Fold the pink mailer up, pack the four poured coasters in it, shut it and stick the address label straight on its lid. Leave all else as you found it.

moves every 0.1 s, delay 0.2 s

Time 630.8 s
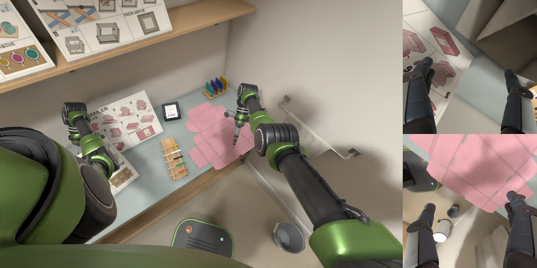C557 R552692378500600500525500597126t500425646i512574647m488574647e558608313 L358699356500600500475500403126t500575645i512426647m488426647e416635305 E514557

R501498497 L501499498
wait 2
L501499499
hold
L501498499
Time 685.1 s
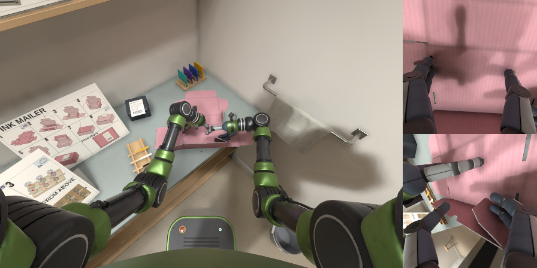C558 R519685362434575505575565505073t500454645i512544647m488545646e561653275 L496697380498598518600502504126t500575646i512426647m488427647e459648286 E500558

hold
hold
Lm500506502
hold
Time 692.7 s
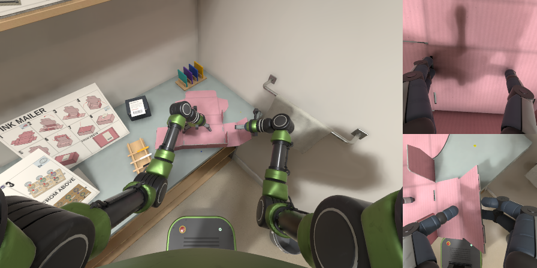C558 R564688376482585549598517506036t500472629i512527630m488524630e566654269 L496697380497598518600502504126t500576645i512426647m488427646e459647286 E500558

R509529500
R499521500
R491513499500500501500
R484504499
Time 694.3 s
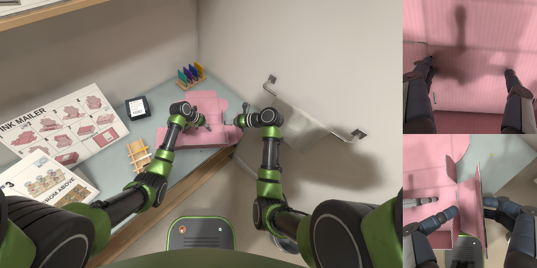C558 R543673375491586550600507506038t500472629i512527631m488527631e560655268 L496697380497598518600502504126t500575645i512426647m488426647e458647286 E500558

R444491497i500500499
R460496498i500501500 Lm500497499
Rm500498499
Rm500498499
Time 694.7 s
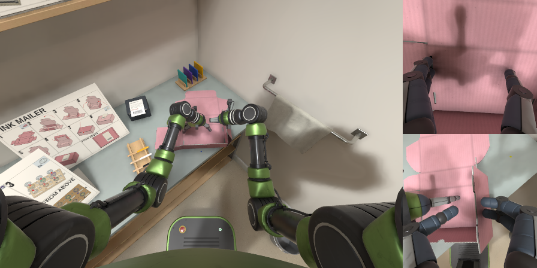C558 R525669374492587549600506506037t500472629i512526630m488528631e556654269 L496697380497598518600502504126t500575645i512426647m488427647e459647286 E500558

R498500499m500497499
hold
hold
hold
R512499502493499500500t500496500i500505500m500503500 Lt500494501i500504500m500502500
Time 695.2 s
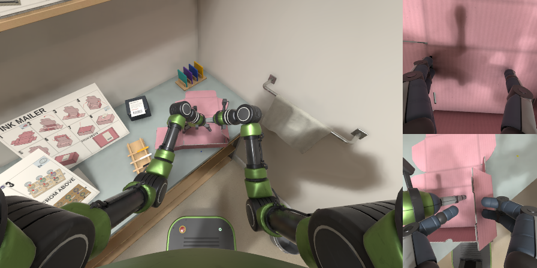C558 R524669374491586549600507506037t500472629i512526630m488526630e556655268 L496697380497598518600502504126t500575646i512426647m488426647e458647286 E500558

R525497503486499500500t500487510i500513510m500514511 Lt500487500i500512500m500511500
R537495505480499500500t500482516i500520516m500525518 Li500512500m500512500
R543493505480499500500t500478514i500524514m500534515 L499509495t500485502i500511500m500501501
R547487505485499498500t500475508i500526508m500537506 L499492495t500481503i500511500
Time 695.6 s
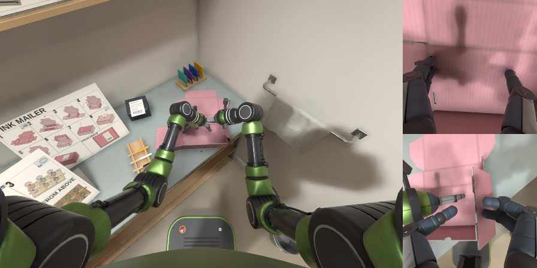C558 R529668374491591540600508506060t500461638i512538639m488539640e557653274 L496697380497598518600502504126t500576642i512436647m488426644e459647286 E500558

R543481505492499496500i500519502m500521500 L498472495t500479504i500513501
R520471505499500493500t500487500i500511500m500505499 L498453496t500480503i500512500
R490466504504501491500t500494500m500494500 L498439497t500485501i500511500
R460473504507502491500m500494500 L495436490500500498500t500496500i500499499m500501500
